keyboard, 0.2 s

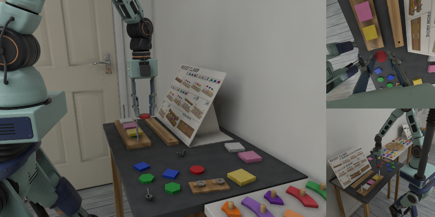R -75 242 867, 0 100 -1, 94 0 33, 41. Base. Camera 386, -1 26 96, 100 3 0

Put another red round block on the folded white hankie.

> a20 w41 x6
